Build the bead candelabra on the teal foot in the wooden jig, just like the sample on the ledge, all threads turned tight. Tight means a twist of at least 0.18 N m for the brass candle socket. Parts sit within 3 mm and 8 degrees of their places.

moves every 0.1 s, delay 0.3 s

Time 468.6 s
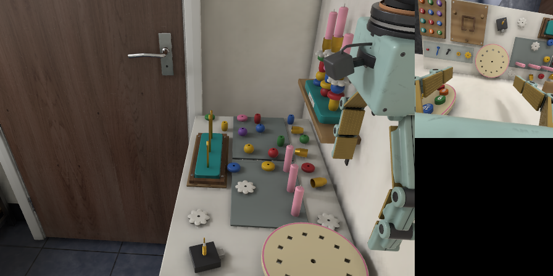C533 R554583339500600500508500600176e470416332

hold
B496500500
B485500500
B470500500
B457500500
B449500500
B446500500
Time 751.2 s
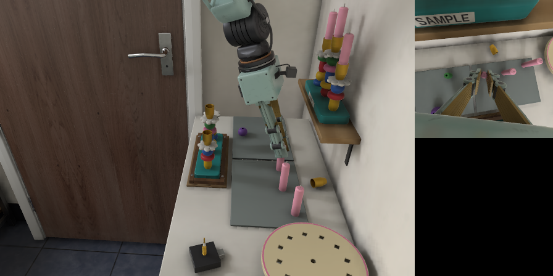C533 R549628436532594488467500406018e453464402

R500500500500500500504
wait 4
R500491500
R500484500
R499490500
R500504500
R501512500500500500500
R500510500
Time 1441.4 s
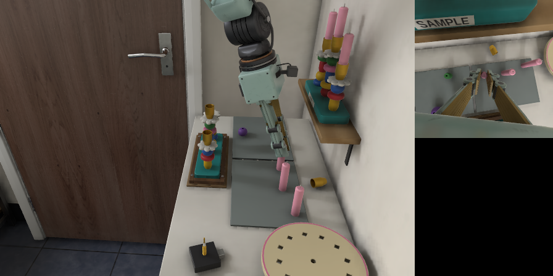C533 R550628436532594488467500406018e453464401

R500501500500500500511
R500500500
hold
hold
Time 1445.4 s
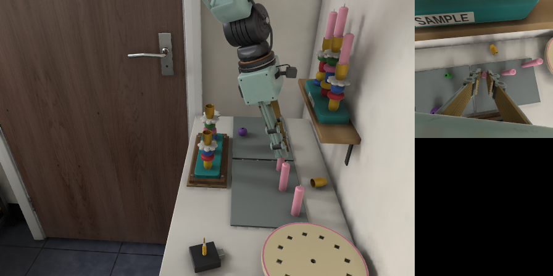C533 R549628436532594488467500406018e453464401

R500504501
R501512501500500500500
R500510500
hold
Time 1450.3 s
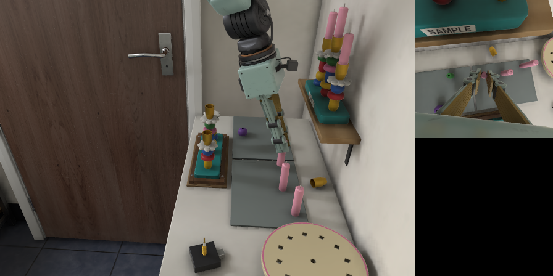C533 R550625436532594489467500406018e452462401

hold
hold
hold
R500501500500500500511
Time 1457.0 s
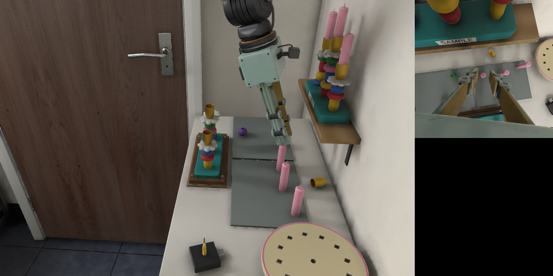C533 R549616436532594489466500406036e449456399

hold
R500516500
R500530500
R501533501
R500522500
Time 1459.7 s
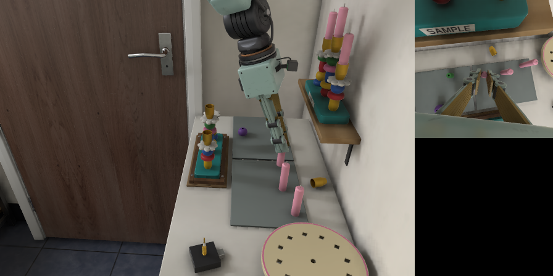C533 R549625436532594488466500406018e452462401

hold
hold
hold
R500501500500500500511
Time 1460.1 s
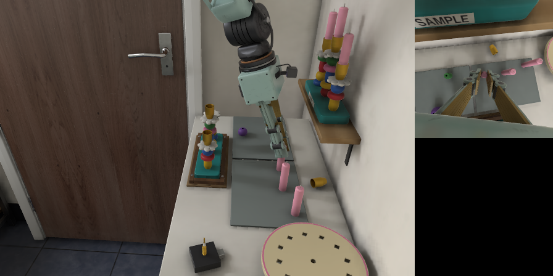C533 R549628436532594488466500406018e453464401

hold
hold
hold
hold
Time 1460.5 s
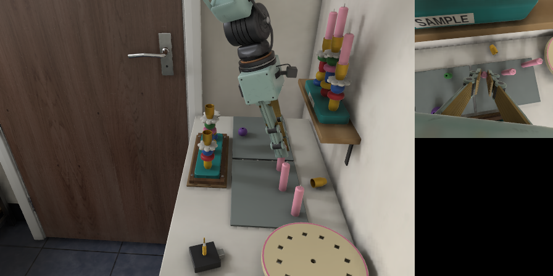C533 R549628436532594489466500406029e453464401

hold
hold
R500483500
R500467500500500500506
R499466500
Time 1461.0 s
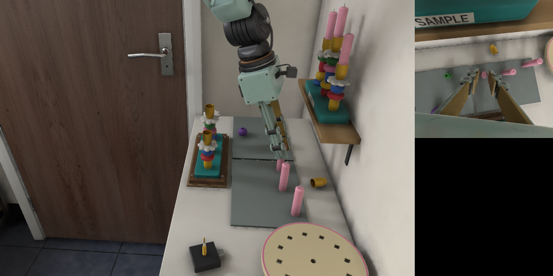C533 R549628436532594489466500406030e453464401

R500481500
R500494500
hold
hold
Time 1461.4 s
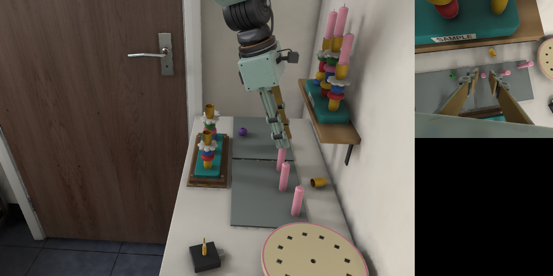C533 R549617436532594489467500406036e449457399

hold
hold
hold
R500515500
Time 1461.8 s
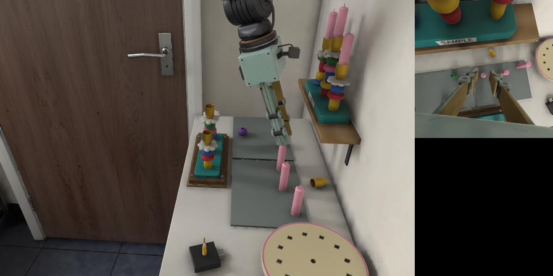C533 R549616436532594489466500406036e449457399

R501530500
R502533500
R500522499
R499509500
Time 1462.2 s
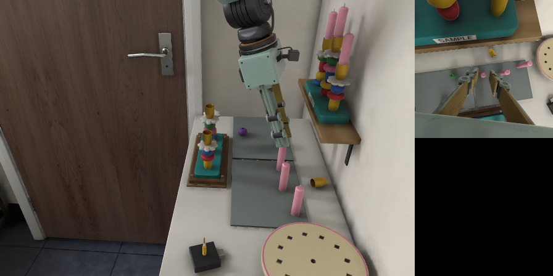C533 R550624436531594488466499406036e451460400

hold
R500501500
R500500500500500500478
hold
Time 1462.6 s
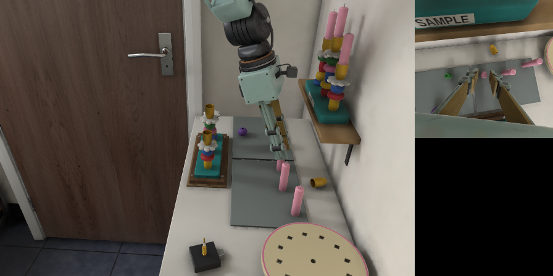C533 R549628436532594488466500406036e453464401

hold
hold
hold
hold
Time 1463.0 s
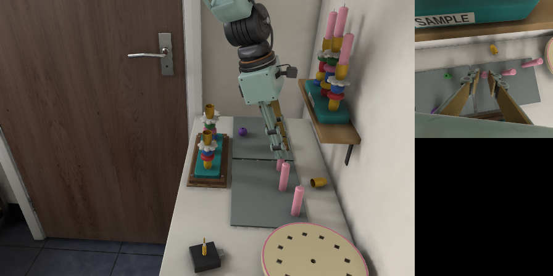C533 R550628436532594488466500406019e453464401

R500500500500500500493
R500500500500500500504
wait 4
R500491500
R500484500
R499490500
R500504500
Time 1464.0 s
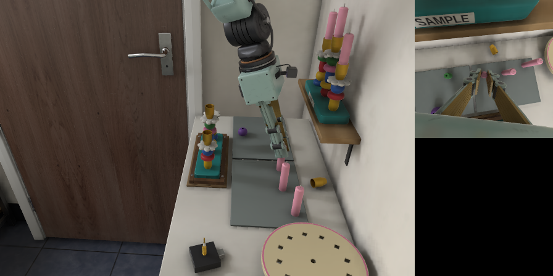C533 R550627436532594488467500406018e452463401

R501512499
R500510500
R500506500
hold
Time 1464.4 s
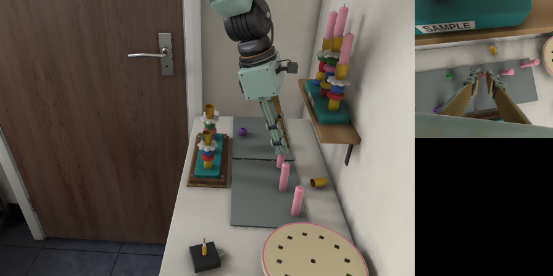C533 R549626436532594488466499406018e452463401

hold
hold
R500501500500500500511
hold
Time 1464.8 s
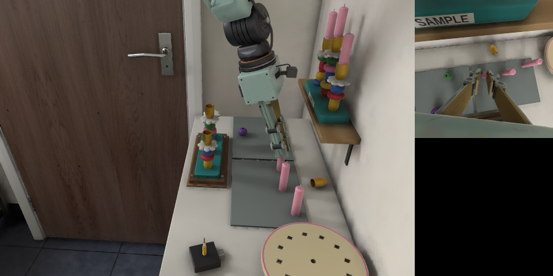C533 R549628436532594488467500406018e453464401

hold
hold
hold
hold
hold
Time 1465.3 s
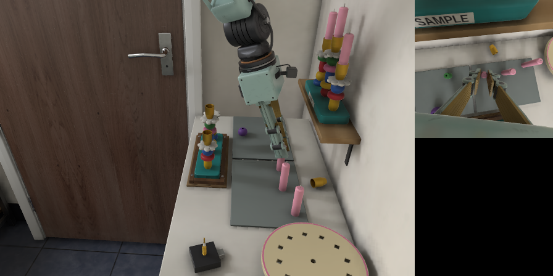C533 R549628436532594488467500406030e453464401

hold
R500482500
R500467500500500500506
R499466500
R500481500
R500493500
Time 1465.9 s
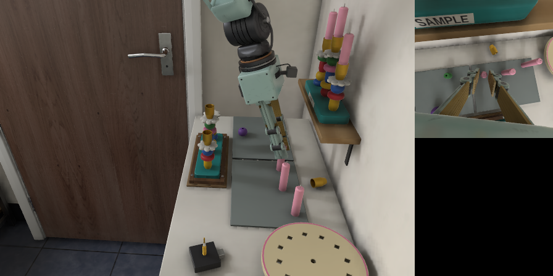C533 R549621436532594489467500406030e451460400

R500497500500500500500
hold
hold
hold
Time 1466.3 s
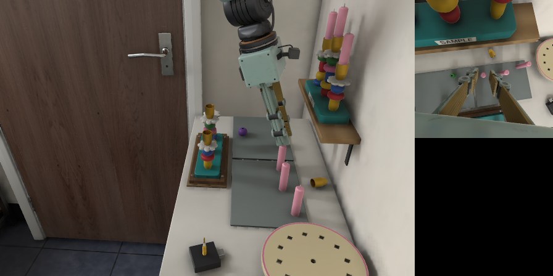C533 R549616436532594489467500406036e449456399

hold
R501515500
R501529500
R501533500
R500522500
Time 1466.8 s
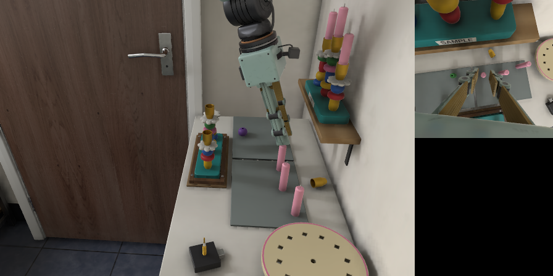C533 R549617436532594489467500406036e450458399

R500510500
hold
hold
R500499500500500500478
